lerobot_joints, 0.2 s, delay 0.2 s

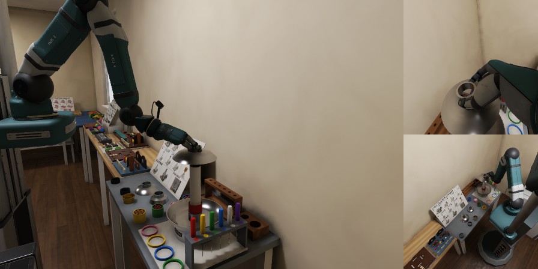R joints 25 36 133 -50 65, 559 -194 338, 74 25 -62, 32 -95 0, 29, tips 15 15 124, 15 72 125, 6 45 63. Torso joints 842. Base. Camera 325 -962 564, 31 92 -22, 95 -32 0
{"j1.pos": 25.2, "j2.pos": 36.1, "j3.pos": 133.4, "j4.pos": -49.8, "j5.pos": 64.8, "grip.pos": 30, "thumb_x.pos": 14.6, "thumb_y.pos": 14.8, "thumb_z.pos": 124.2, "index_x.pos": 14.9, "index_y.pos": 72.2, "index_z.pos": 125.3, "middle_x.pos": 6.3, "middle_y.pos": 44.7, "middle_z.pos": 62.5, "t1.pos": 842.0, "forward.pos": 0.0, "left.pos": 0.0, "turn_left.pos": 0.0}

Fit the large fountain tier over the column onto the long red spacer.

{"j1.pos": 25.5, "j2.pos": 42.8, "j3.pos": 131.5, "j4.pos": -54.7, "j5.pos": 64.8, "grip.pos": 14, "thumb_x.pos": 16.1, "thumb_y.pos": 34.5, "thumb_z.pos": 120.5, "index_x.pos": 17.5, "index_y.pos": 52.3, "index_z.pos": 120.4, "middle_x.pos": 6.3, "middle_y.pos": 44.7, "middle_z.pos": 62.4, "t1.pos": 842.1, "forward.pos": 0.0, "left.pos": 0.0, "turn_left.pos": 0.0}
